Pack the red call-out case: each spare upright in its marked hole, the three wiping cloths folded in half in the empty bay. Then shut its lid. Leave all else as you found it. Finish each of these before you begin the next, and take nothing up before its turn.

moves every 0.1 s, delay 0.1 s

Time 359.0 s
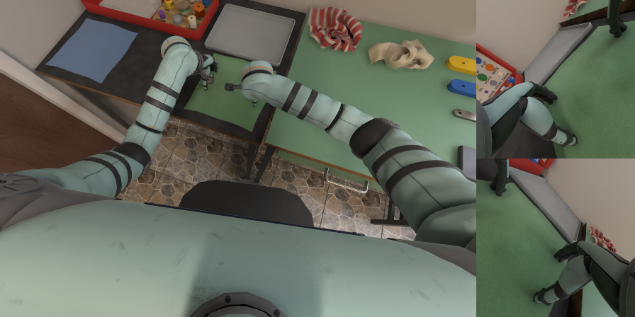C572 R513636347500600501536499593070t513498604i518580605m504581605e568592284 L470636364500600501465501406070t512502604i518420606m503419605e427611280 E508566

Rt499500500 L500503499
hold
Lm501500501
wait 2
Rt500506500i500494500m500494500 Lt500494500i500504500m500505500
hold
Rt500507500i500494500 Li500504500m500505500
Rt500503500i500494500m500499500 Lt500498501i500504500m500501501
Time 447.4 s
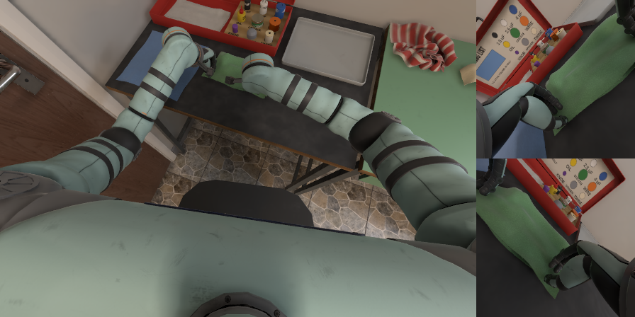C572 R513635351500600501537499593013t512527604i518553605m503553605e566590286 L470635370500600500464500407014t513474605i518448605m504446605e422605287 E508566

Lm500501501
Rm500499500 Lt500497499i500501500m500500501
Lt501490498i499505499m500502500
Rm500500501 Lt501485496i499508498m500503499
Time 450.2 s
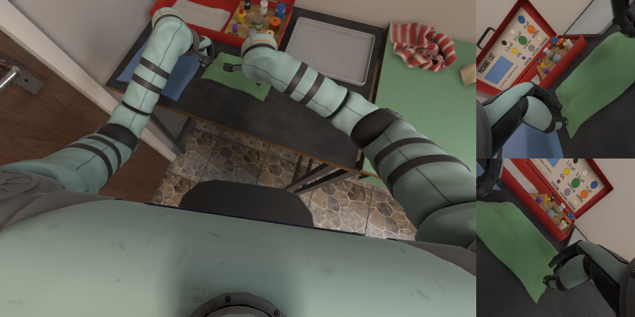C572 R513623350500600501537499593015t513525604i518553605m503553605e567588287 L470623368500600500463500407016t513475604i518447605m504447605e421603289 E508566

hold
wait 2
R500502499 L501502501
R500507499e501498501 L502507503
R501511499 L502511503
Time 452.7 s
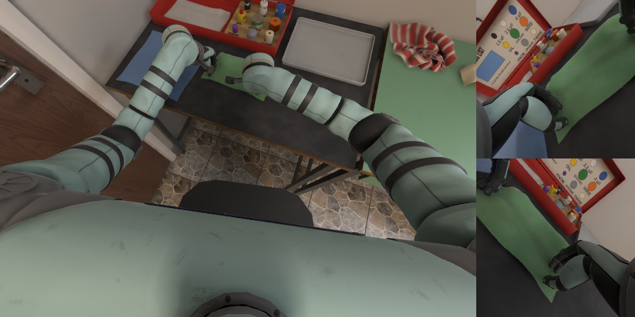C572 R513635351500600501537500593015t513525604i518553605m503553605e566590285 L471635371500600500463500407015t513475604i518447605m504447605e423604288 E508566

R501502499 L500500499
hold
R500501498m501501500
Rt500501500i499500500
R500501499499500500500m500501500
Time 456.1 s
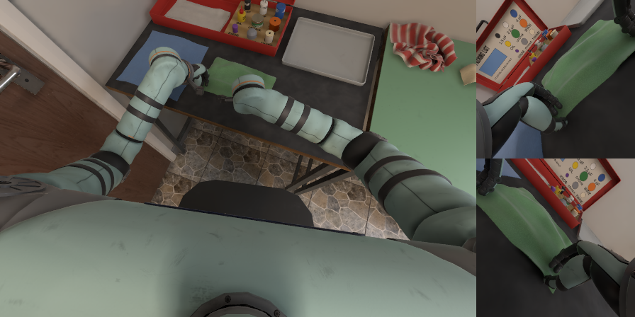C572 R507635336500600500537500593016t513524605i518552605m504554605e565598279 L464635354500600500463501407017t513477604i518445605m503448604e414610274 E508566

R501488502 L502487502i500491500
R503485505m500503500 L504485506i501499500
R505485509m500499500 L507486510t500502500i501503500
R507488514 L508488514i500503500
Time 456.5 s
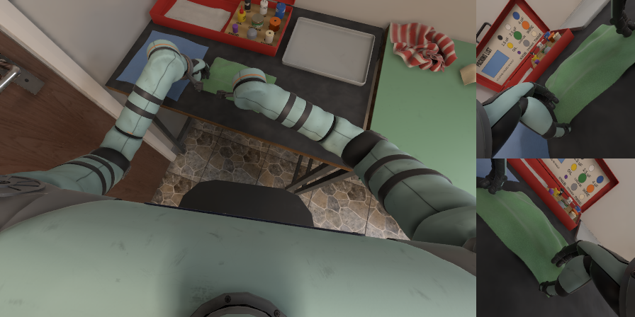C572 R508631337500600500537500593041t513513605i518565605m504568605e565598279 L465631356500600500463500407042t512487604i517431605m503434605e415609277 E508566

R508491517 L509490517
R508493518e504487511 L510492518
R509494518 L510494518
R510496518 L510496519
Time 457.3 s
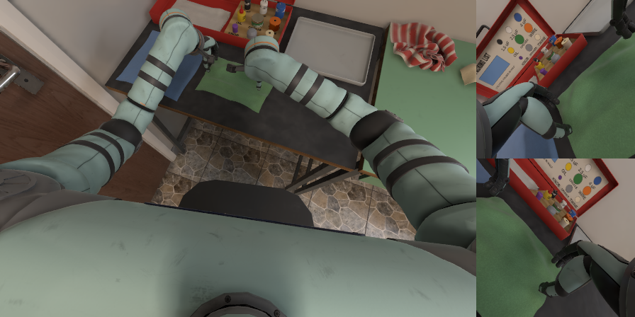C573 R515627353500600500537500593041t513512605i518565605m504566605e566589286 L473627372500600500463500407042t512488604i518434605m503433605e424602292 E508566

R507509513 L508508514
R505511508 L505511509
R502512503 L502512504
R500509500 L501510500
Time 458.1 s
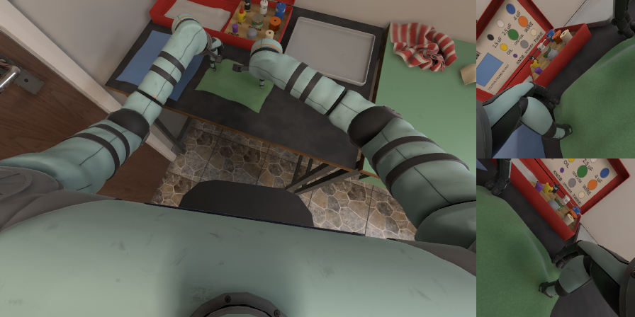C573 R518635360500600500537500593041t513512605i518566605m504566605e565588287 L476635380500600500463500407042t512488604i517434605m503433605e429599295 E508566

hold
R501500498 L500499498
R501501499 L500500498
R500502499
L501500499
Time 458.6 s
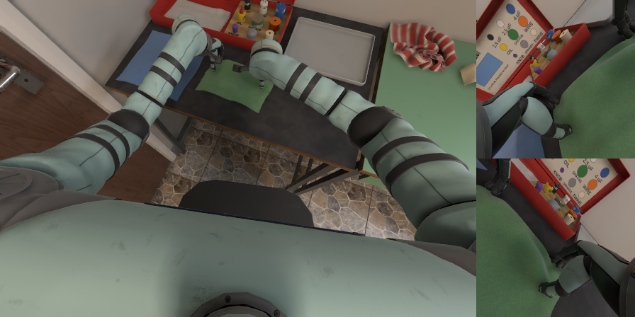C572 R518635360500600500537500593041t513512605i518566606m504566605e565588287 L476635380500600500463501407042t512488604i517433605m503433605e429599295 E508566

Rt500501500i500500499
L500501500
hold
R501503499 L500501499
Lt501499501m500500501
Li501500501
hold
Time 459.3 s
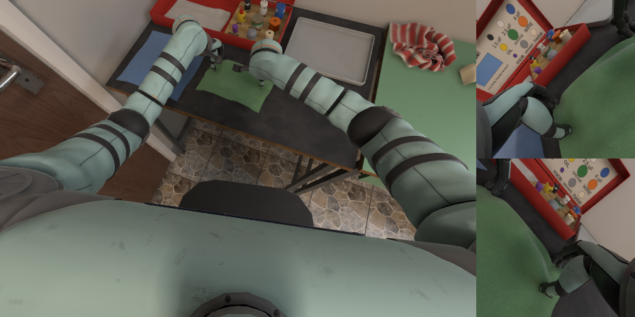C572 R518635361500600500537500593041t513512604i518566605m504566605e565588288 L476635380500600500463501407042t512488605i518433605m503433605e429599296 E508566

Lt501500500
Rt500501500 Lt501499500i500501500m500501500
R501502499t500505500i500496500m500495500 L501502500t500495500i500506500m500505500
R501502500 L501502501
R501502501i500496500 L501501501i500507500m500505500
R501502502t500505500i500496501m500495500 L501501501t500494499i500508499m500505500
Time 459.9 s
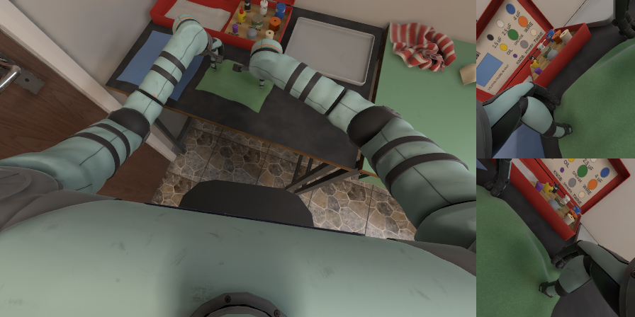C572 R518635361500600500537500593038t513512605i518563605m504564605e565588288 L476635381500600500463501407038t512487605i518437606m503436605e430599296 E508566

R502502502t500501500m500495500 L501502501t500494499i500508499m500505500
Ri500496500m500495500 L501501501t500494500i500508500m500505500
R502502501i500494500m500495500 L501501501i500507500m500505500
R502501501t500501500i500494500m500495500 L501501501t500495500i500508499m500505500
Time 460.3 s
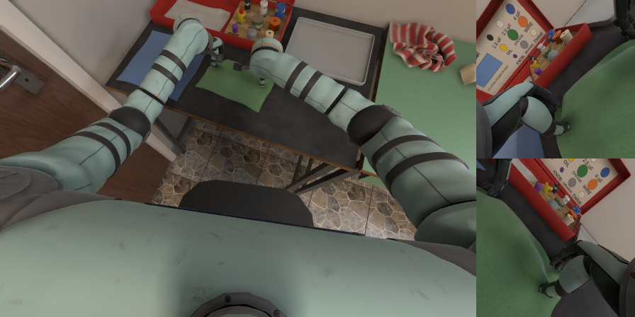C572 R518635362500600500537500593036t512511605i518559605m503560605e565587288 L477635381500600501463501407027t512482605i518443606m503441605e430598297 E508566

R501502501i500494500m500495500 L501501501t500493500i500509499m500505500
R501502501i500493500m500495500 L500501501i500509499m500505500
R501501501i500493500m500495500 L500501501t501493499i500507499m500505500
R501502501i500492499m500495500 L500501502t501491499i500508499m500506500
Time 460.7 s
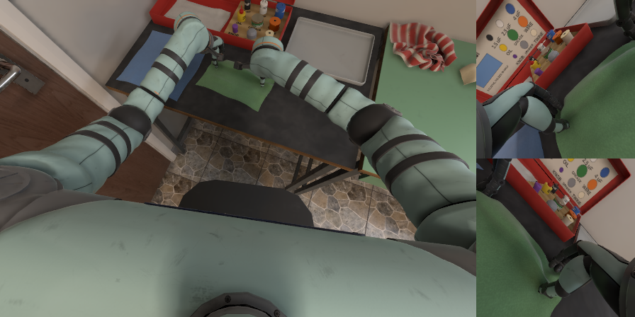C572 R519635363500600500537500593030t512511605i518553606m503554605e564587289 L477635382500600500463500407018t512479605i518451606m503447606e431598297 E508566

R501502501i500491499m500495500 L501501502m500506500
R501501500i500496499m500495500 Lt500493500i500506500m500506500
R501501500i500498499m500495500 L500501501t500493500i500505499m500506500
R501502501m500494500 L500501501t500493500i499505499m500501500
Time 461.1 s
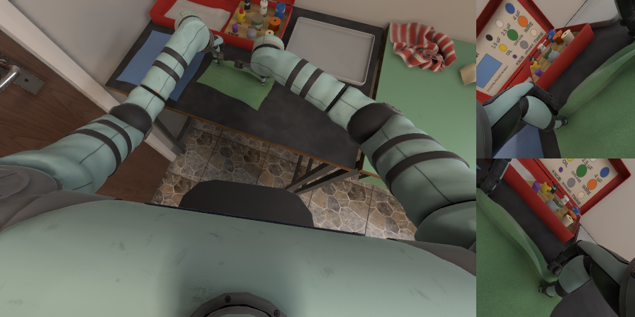C572 R519635364500600500537500593024t513512605i518548606m503549606e564586289 L478635383500600500463500407006t512473605i518457605m503452606e431597298 E508566

Rm500494500 Lt500495499i499501500m500502499
Rt500506500i500499500m500499500 L499501500t502480493i498510496m501507497
Rt501519497i499490497m500495497 Lt504469486i498518491m501512495
Rt503531491i499482492m501491494 Lt505463480i497522487m501513493
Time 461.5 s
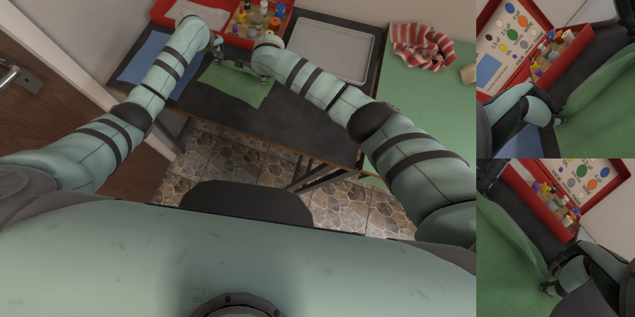C572 R519635365500600500537500593019t513514605i518547605m503546606e564586289 L478635383500600500463500407000t512471605i517459605m504456605e432597298 E508566

Rt504535487i498479489m501487494 Lm500511494
Ri499484492
Rm500492497
Rt503527488i498482491m501491496 Li497521488
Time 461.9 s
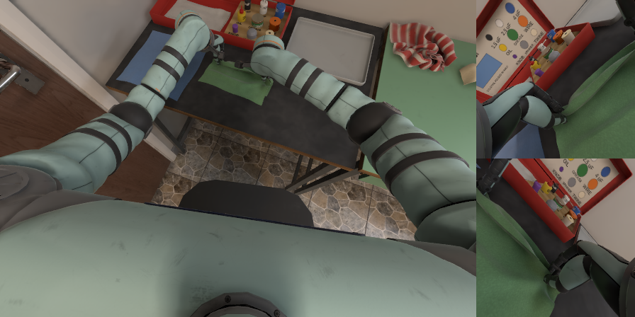C572 R519635364500600500537500593000t514527603i517538603m503539603e564586289 L478635384500600500463500407000t513471605i518460605m506459604e432596299 E508566

Rt503528487i498482490m500490496 Lm498509495
Rt503529486i497481489m500489495
Rt503531486
Ri497481488m501489494 Li497521488
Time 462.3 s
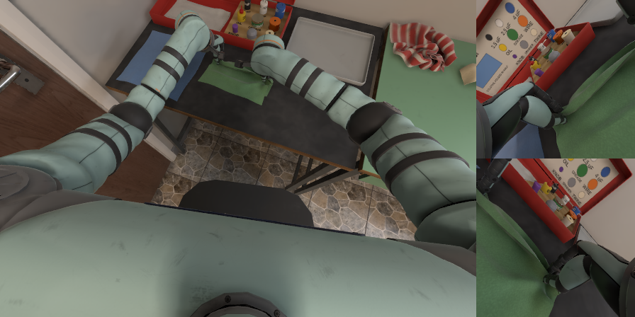C572 R519635364500600500537500593000t514526604i517537604m504537604e564586289 L478635384500600500463500407000t512471605i518460605m506459604e432596299 E508566

Rt503533485
hold
hold
R501500499t503533484 L500498500
R501498499 L500496499
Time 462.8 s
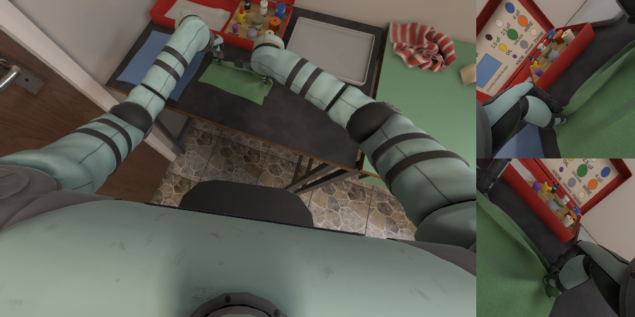C572 R519635364500600500536500593000t514526604i518537604m503537604e564586289 L478635384500600500463500407000t513471605i518460605m506459604e432597298 E508566

R501494499 L500493499
R501490499 L500490499
R500487499 L500486498
R501485499 L500485498
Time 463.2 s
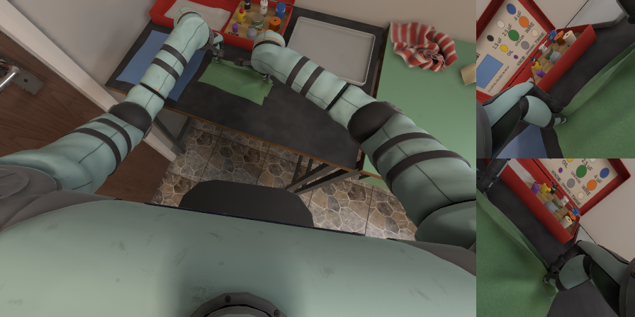C573 R519633364500600500537500593000t514527604i518538604m504535604e564586289 L477633383500600500463500407000t513471605i518460605m506459604e431596298 E508566

R501484500t503533484 L500484499
R500483500 L500483499
R500482500 L500482498
R501481500 L501481498
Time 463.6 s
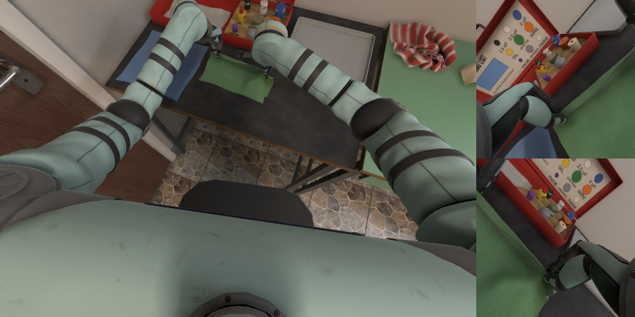C573 R519627364500600500537500593000t514527604i518538604m504535604e565584290 L477626383500600500463500407000t513471605i518460605m506459604e431595299 E508566

R501481499 L501482499
R501482499 L501482499
R501482500 L500482499
R501482500e500491505 L500482499
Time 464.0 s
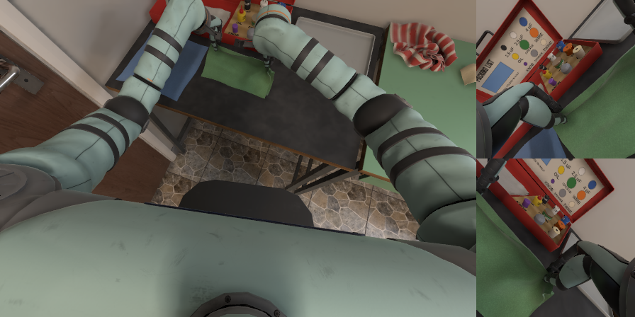C573 R520619365500600500536500593000t514528604i518538604m504535604e565582291 L477619383500600500463500407000t513471605i518460605m506459604e431593300 E508566

R500482500e500490505 L500482499
R500482500 L500482499
R500482499 L500482498
R501482499 L500482498
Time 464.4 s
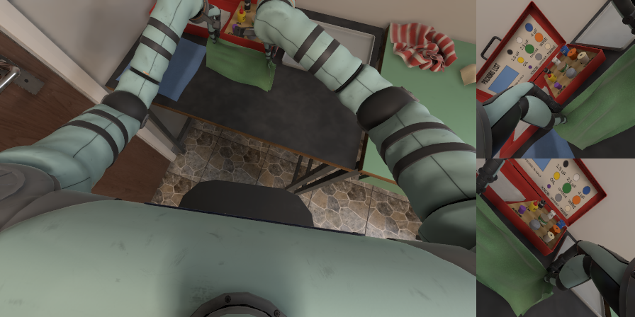C572 R520612365500600500537500593000t514528604i518538604m504535604e566579292 L477612383500600500463500407000t513471605i518460605m506459604e431591302 E508566

R501483500 L500483499
R501485500 L500485499
R500487499 L500487499
R500489499 L501489498
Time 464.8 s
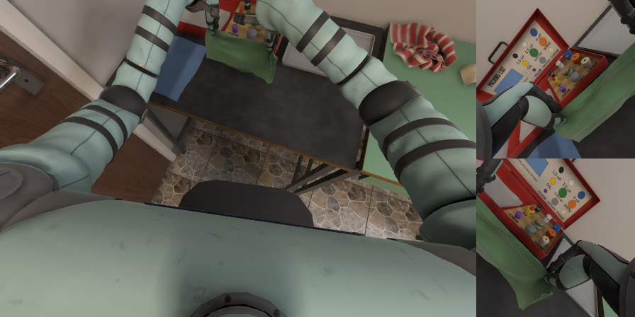C573 R520605366500600500537500593000t514528604i518538604m504535604e566577294 L477605383500600500463500407000t513470605i518460605m506459604e431589304 E508566

R500491499 L501491498
R501494499 L500494499
L500496499
hold
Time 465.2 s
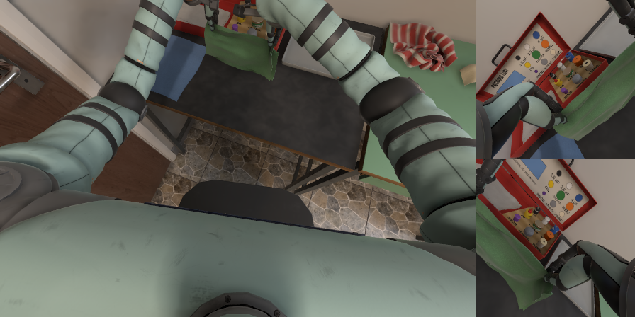C572 R520601366500600500537500593000t514528604i518538604m504535604e565575294 L477602383500600500463500407000t513470605i518460605m506459604e432588305 E508566

R500498498
hold
hold
hold
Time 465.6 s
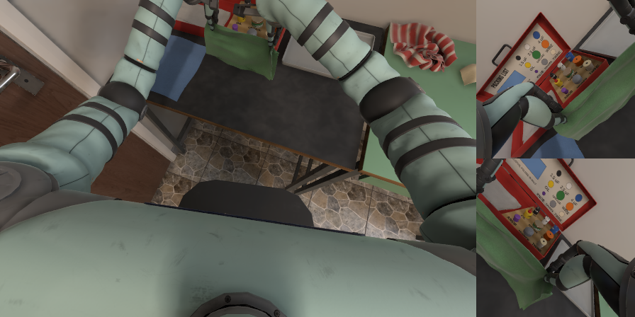C573 R520601366500600500537500593000t514528604i518538604m504535604e565575294 L477601383500600500463500407000t513470605i518460605m506459604e432588305 E508566

hold
hold
hold
hold
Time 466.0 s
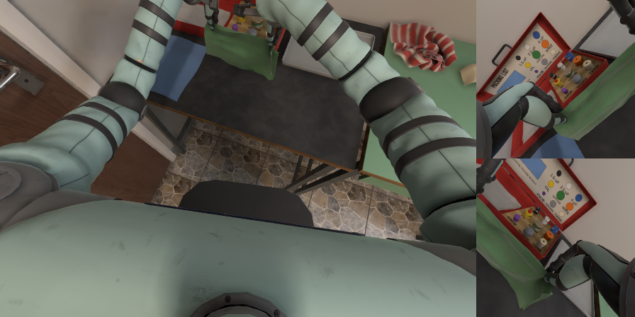C573 R520601366500600500537500593000t514528604i518538604m504535604e565575294 L477601383500600500463500407000t513470605i518460605m506459604e432588305 E508566

Le505501500
Le515505498
Le523508496
Le526508495
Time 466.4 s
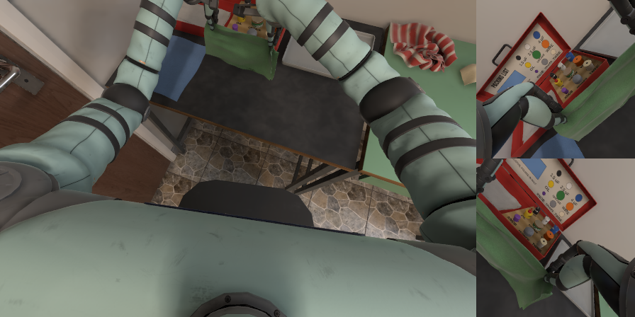C573 R520601366500600500537500593000t514528604i518538604m504535604e565575294 L477601383500600500463500407000t513470605i518460605m506459604e434589304 E508566

Le520504496
hold
hold
hold
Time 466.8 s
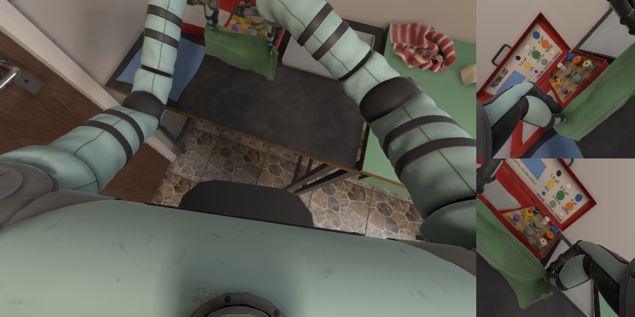C572 R520601366500600500537500593000t514528604i518538604m504535604e565575294 L477602383500600500463500407000t513470605i518460605m506459604e442592302 E508566

hold
hold
hold
hold
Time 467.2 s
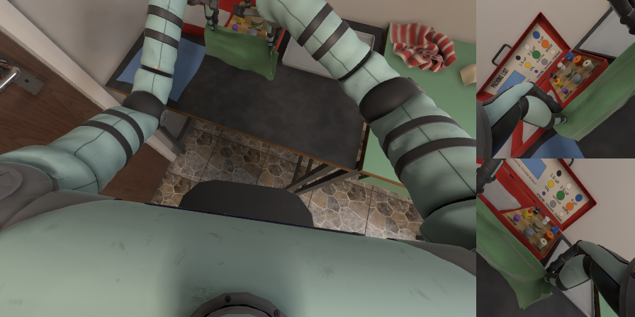C572 R520602366500600500537500593000t514528604i518538604m504535604e565575294 L477602383500600500463500407000t513470605i518460605m506459604e442592302 E508566

hold
hold
hold
hold
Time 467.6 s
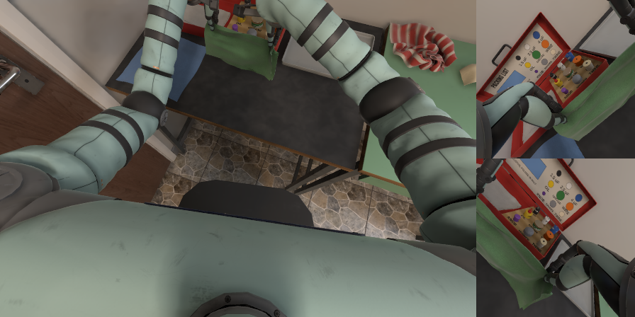C572 R520602366500600500537500593000t514528604i518538604m504535604e565575294 L477602383500600500463500407000t513470605i518460605m506459604e442592302 E508566

hold
hold
hold
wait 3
R499498497501500500500 L499498497
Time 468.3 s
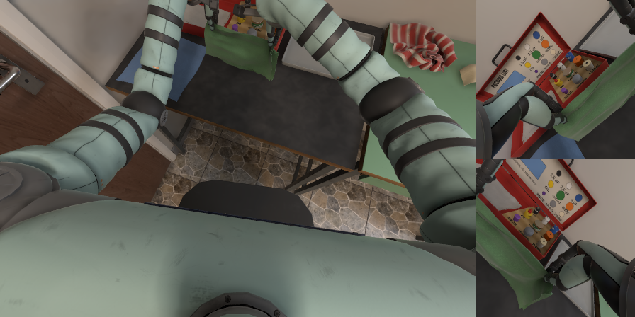C572 R520602366500600500537500593000t514528604i518538604m504535604e565575294 L477602383500600500463500407000t513470605i518460605m506459604e442592302 E508566

R498498494502500499500 L498498494501500500500e493504498
R497498490503500499500 L496498490503500499500e490508494
R495498487504500499500 L494498487504500498500
R493497484505500498500 L493497484505500498500
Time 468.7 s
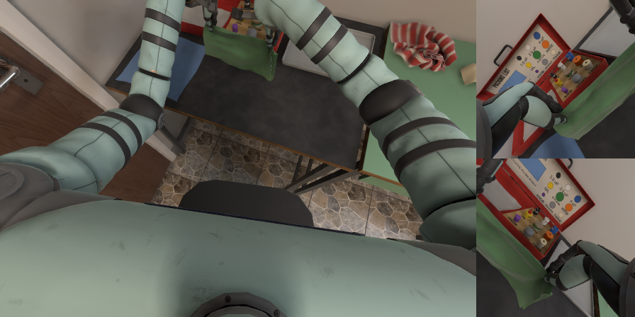C573 R519601364501600503537497593000t514528604i518538604m504535604e566577293 L476601381501600502463503407000t513470605i518460605m506459604e439594300 E508566

R492498482505500498500 L493498482505500498500
R491498481505500498500e500508496 L492498481505500498500
R492498481505500497500e499508496 L492498481505500498500
R492498481505500497500e497509495 L492498481505500498500
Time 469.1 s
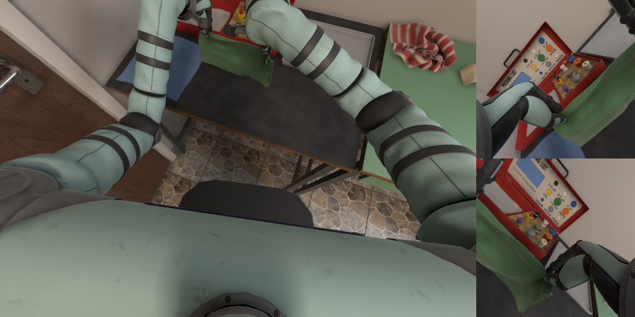C572 R515601357503599511536489592000t514528604i518538604m504535604e566581291 L473601374504599511463511408000t513471605i518460605m506459604e436601294 E508566

R492498481506500498500e496510494 L492498481505500498500
R492498481506500498500e496511494 L491498481506500498500
R491498481505500498500e494510494 L491498481506500498500
R491498481505501498500e493510494 L492498482505500498500
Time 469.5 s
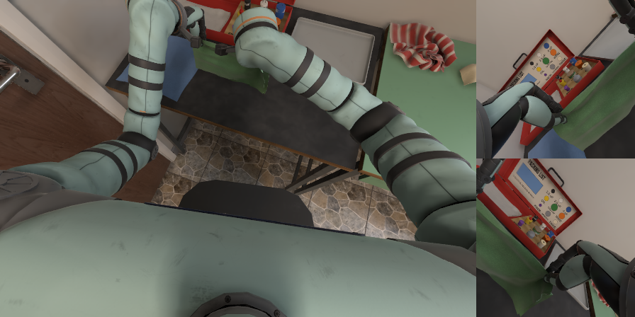C572 R512600349507598520536479591000t514528604i518538604m504535604e565586288 L469600366507598520464521409000t513471605i518460605m506459604e431608285 E508566

R492498482505501498500e493510494 L493498483505500498500
R493499484505500498500 L493499484504500498500
R495499487504500498500 L494499487504500498500
R496499489503500498500 L496498490503500499500
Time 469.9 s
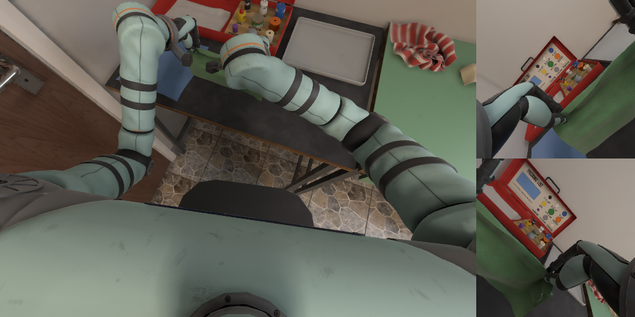C572 R508600342510596528535471589000t514528604i518538604m504535604e562591286 L466600359511596527465529411000t513471605i518461605m506459604e427612277 E508566

R498498493502500499500 L498498493502500499500
R499498496
R500499498
L501498499
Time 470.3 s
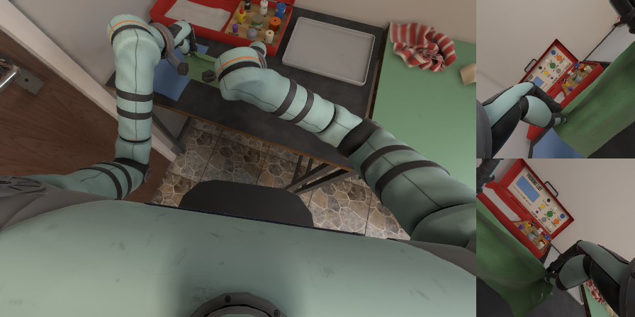C572 R507600339512595530535467588000t514528604i518538604m504535604e560593284 L464600356512594531465533412000t513471605i518461605m506459604e426614273 E508566

hold
hold
B502502500
B508507500
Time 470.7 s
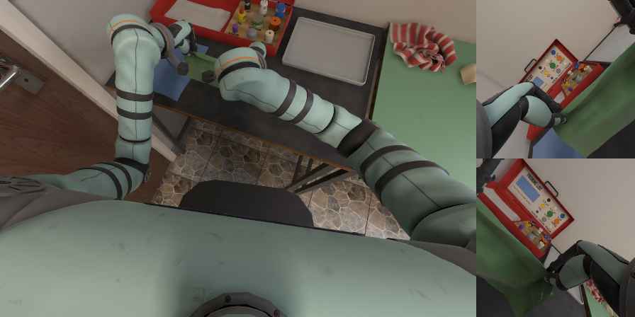C572 R507600339512595530535468588000t514528604i518538604m504535604e560593284 L464600356512594530465533412000t513471605i518461605m506459604e426614273 E508566

B517514500
B526521500
B533527500
B539532500
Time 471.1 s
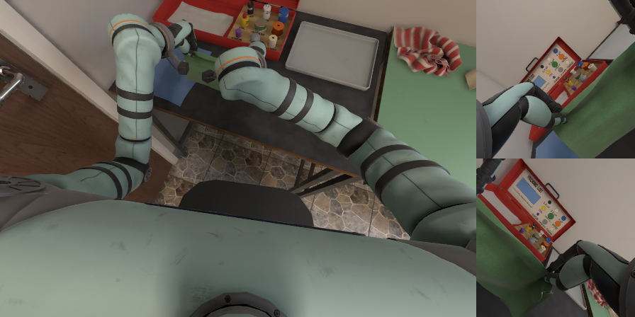C572 R506600340511595531535467588000t514528604i518538604m504535604e559593286 L464600357512594531465533412000t513471605i518461605m506459604e425614275 E508566

B544536501
B547539501
B549540500
B550540500
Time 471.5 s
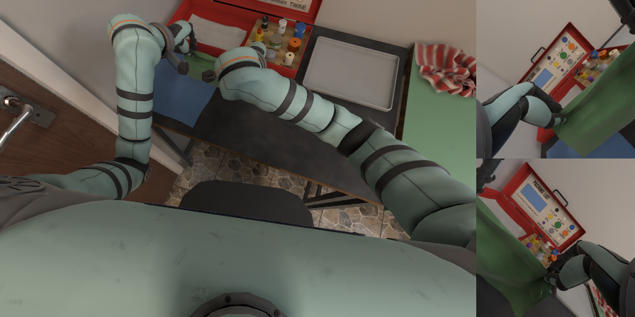C572 R507600340512595530535468588000t514528604i518538604m504535604e560593284 L464600357512594530465533412000t513471605i518461605m506459604e426614274 E508566

B548540500
B544537500
B540533501
B534528501
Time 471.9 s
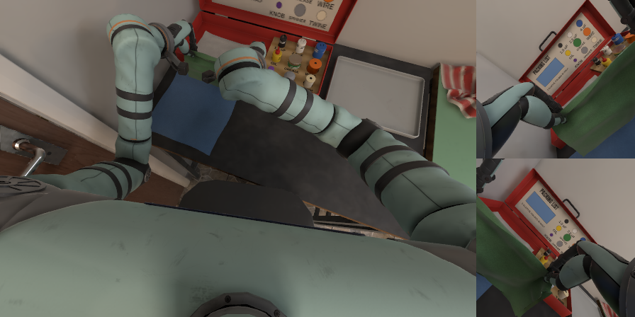C573 R507600339512595530535468588000t514528604i518538604m504535604e560593283 L464600356512595530465533412000t513471605i518461605m506459604e426614272 E508566

B526521500
B517514500
B509507500
hold
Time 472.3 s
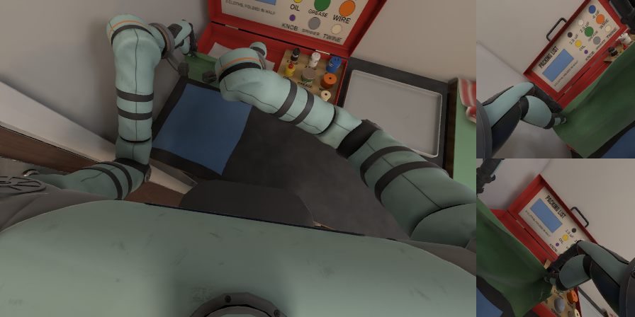C573 R507600338512595530535468588000t514528604i518538604m504535604e561594282 L465600355512595530465533412000t513471605i518461605m506459604e427614271 E508566

hold
Li497521488
hold
hold
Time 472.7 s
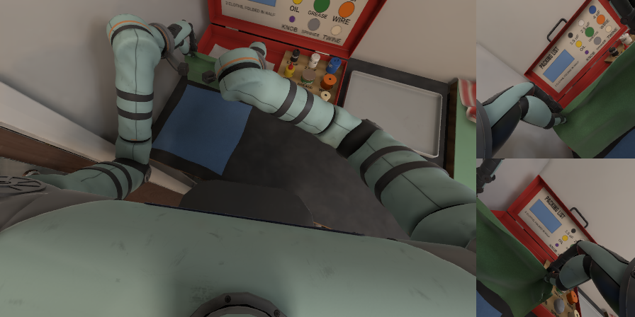C572 R507600339512595530535467588000t514528604i518538604m504535604e559594284 L464600356512594531465533412000t513471605i518461605m506459604e426614274 E508566

hold
hold
hold
hold
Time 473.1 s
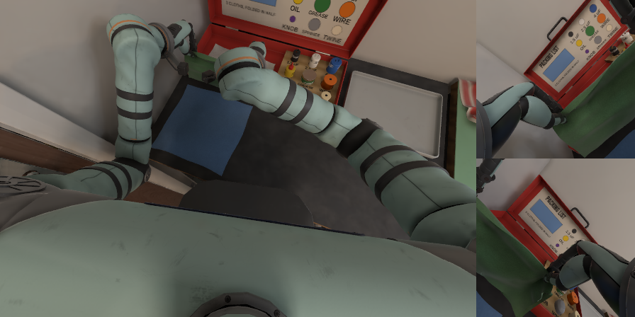C573 R507600339512595530535468588000t514528604i518538604m504535604e560593284 L464600356512594530465533412000t513471605i518461605m506459604e426614273 E508566

hold
hold
hold
hold
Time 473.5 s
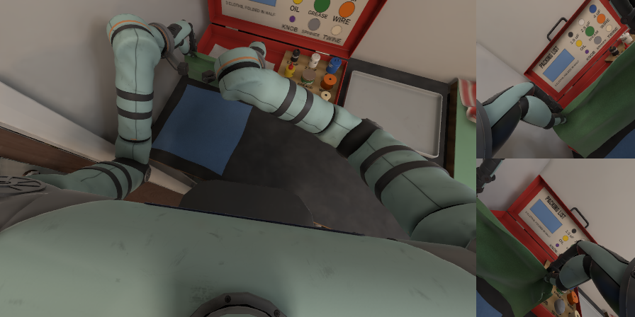C572 R507600339512595530535468588000t514528604i518538604m504535604e560593284 L464600356512594530465533412000t513471605i518461605m506459604e426614273 E508566

hold
hold
hold
hold
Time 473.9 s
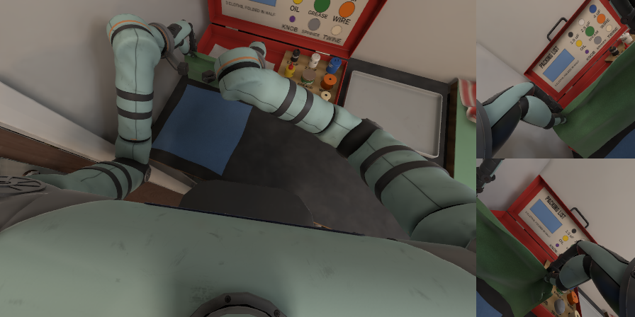C572 R507600339512595530535468588000t514528604i518538604m504535604e560593284 L464600356512594530465533412000t513471605i518461605m506459604e426614273 E508566

hold
hold
hold
hold
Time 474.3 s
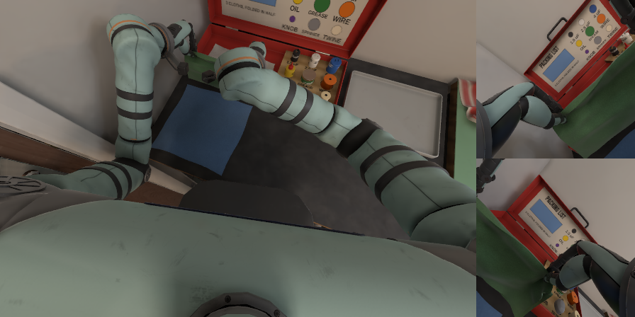C572 R507600339512595530535468588000t514528604i518538604m504535604e560593284 L464600356512594530465533412000t513471605i518461605m506459604e426614273 E508566

hold
hold
hold
hold
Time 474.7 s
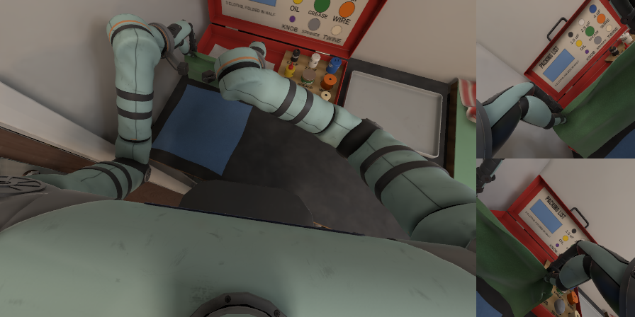C572 R507600339512595530535468588000t514528604i518538604m504535604e560593284 L464600356512594530465533412000t513471605i518461605m506459604e426614273 E508566

R501499501 L501499501
R502499503 L502499503
R503500505499500500500 L502499505499500501500
R504501508 L503500508
